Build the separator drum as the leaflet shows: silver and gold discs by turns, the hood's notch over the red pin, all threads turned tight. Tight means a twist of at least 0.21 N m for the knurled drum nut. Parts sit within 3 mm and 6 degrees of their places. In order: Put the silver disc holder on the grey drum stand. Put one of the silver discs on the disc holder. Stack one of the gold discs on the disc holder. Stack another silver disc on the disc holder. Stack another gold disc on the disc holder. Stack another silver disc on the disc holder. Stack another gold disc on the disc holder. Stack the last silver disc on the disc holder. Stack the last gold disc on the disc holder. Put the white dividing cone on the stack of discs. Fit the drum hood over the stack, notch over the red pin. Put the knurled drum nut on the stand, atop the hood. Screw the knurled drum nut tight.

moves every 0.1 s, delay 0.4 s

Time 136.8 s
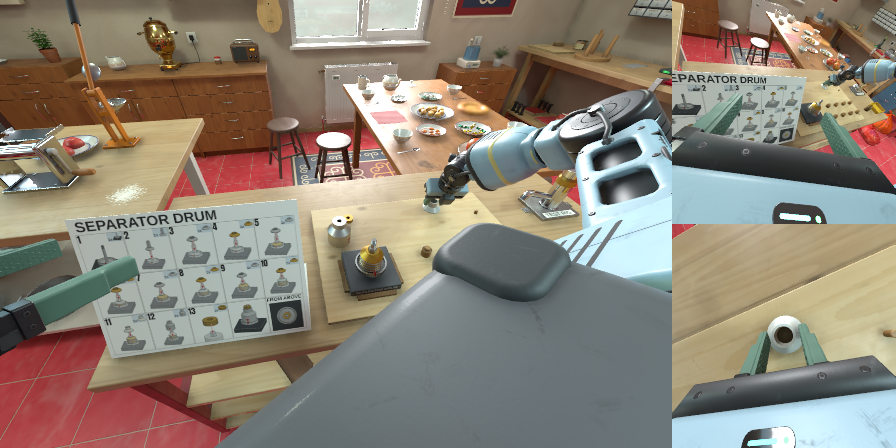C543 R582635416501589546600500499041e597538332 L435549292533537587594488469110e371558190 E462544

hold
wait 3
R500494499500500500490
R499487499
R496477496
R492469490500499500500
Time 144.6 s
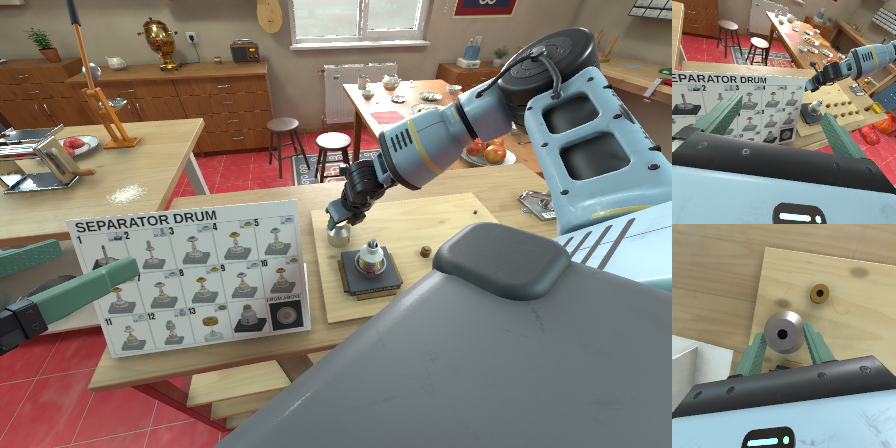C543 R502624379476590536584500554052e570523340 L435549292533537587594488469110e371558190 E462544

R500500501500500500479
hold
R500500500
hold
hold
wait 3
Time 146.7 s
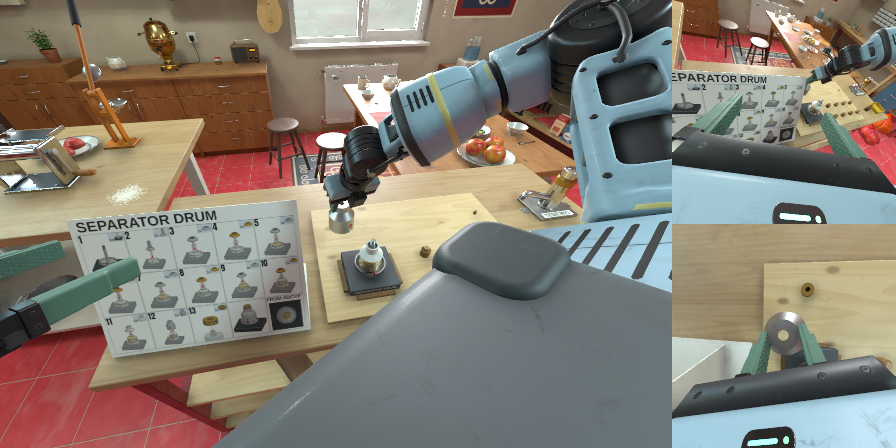C543 R504601372485590541594501533040e576509334 L435550292533537587594488469110e371558190 E462544

R505485474500518500500
R505490471500517500500
R505494469499515500500e493494498
R504498475499511500500e495501501
R504501484500507499500e498506504
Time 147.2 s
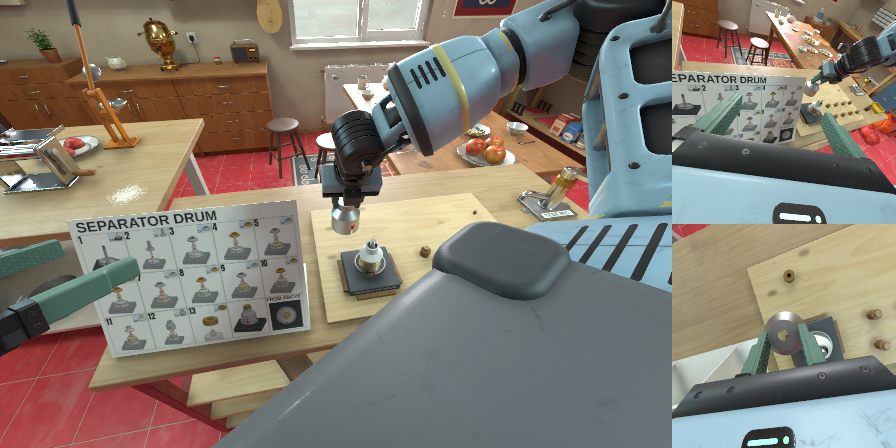C543 R506590360499590543600501500040e573501330 L435550292533537587594488469110e371559190 E462544

R502502492e499504503
R500500498500501500500e500501501
Re500499500
R500500500
hold
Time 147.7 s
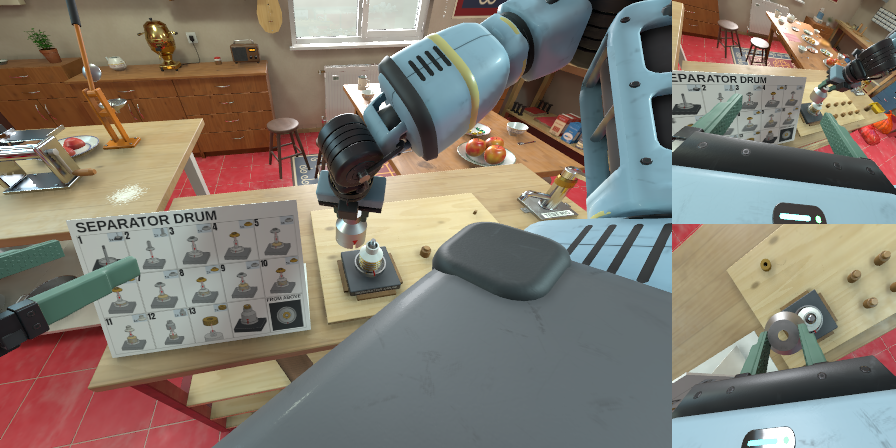C543 R509588347509590542598500479040e571501330 L435549292533537587594488469110e371558190 E462544

R500500500
hold
hold
R506500501
R514501503
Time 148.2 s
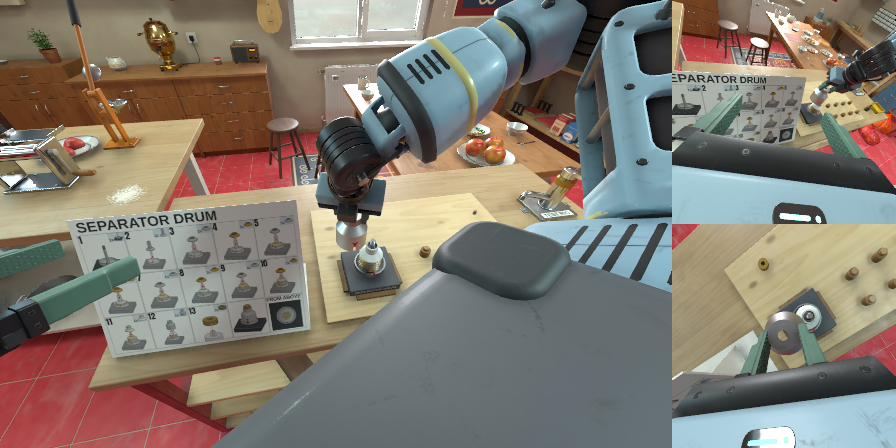C543 R509589347509590542598500479040e571501331 L435550292533537587594488469110e371559190 E462544

R523502505500501500500
R529504505
R525510505500501499500
R517516503
R508521502
R503523501
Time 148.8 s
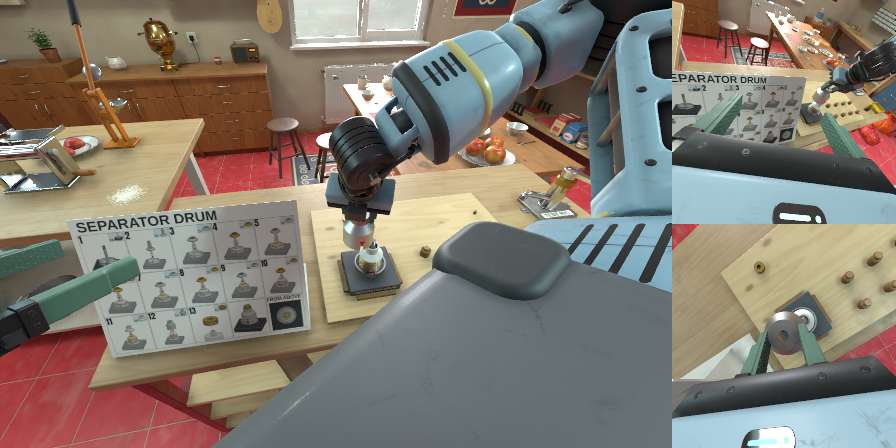C543 R516589349509590542598500478040e581504329 L435550292533537587594488469110e371559190 E462544

R501524500
R500524500
R500521500
R500517500
R500515500
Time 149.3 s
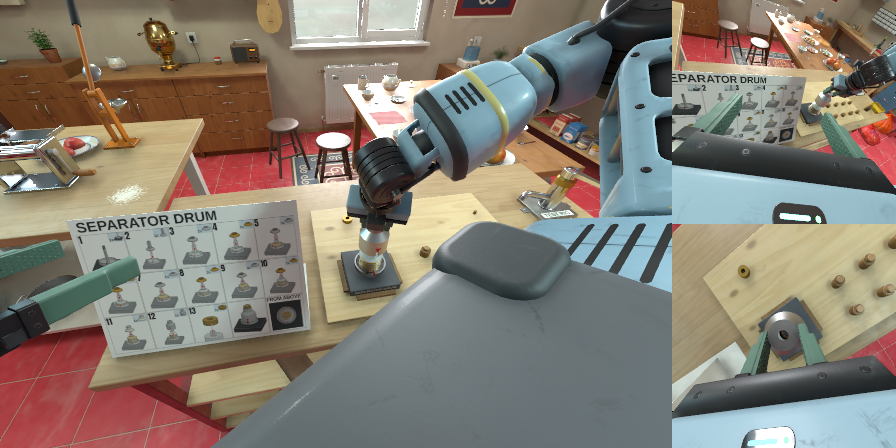C543 R522598350510590542597499478040e583509331 L435550292533537587594488469110e371559190 E462544

R500514500501500500500
R500512499
R500510499
R500509500
R500507500
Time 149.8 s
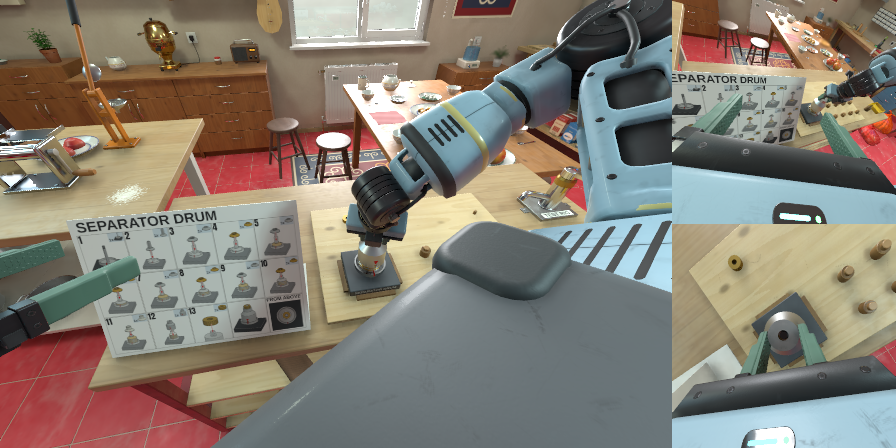C543 R522610350510590542597500477040e578514335 L435550292533537587594488469110e371559190 E462544

R500504500
hold
hold
R500501500500500500515
hold
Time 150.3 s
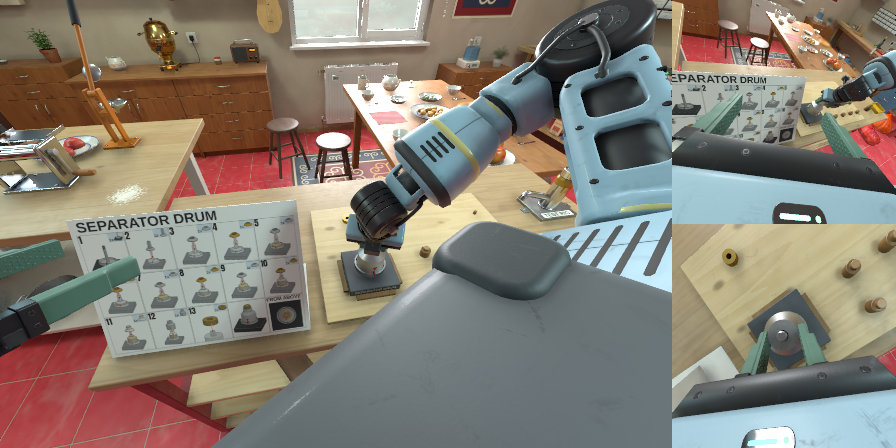C543 R522614350510590543597500478040e576516337 L435550292533537587594488469110e371559190 E462544

hold
hold
hold
hold
R500494500
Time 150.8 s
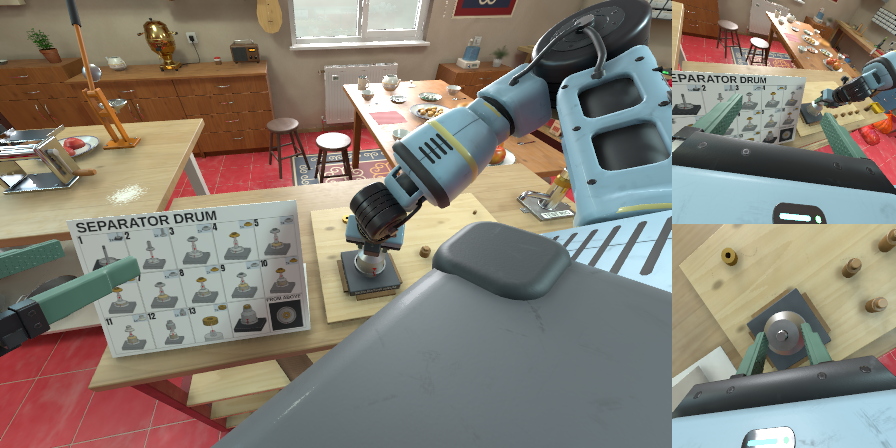C543 R522615350510590543597500478055e575516337 L435550292533537587594488469110e371559190 E462544

R500488502499499500500
R498480508497498501500
R495477516495496501496
R492486528492492501500
R490501538490489502494
R489511543489489502500
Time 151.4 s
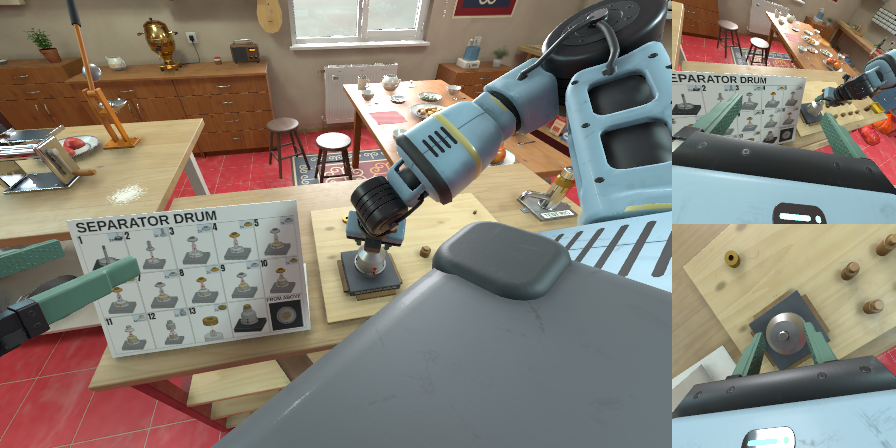C543 R522610351509591541598500479055e579514335 L435550292533537587594488469110e371559190 E462544

R489514544488488501500
R488515543488488500500
R489515543489488500496
R490513543490489500500
R491512543491490499500
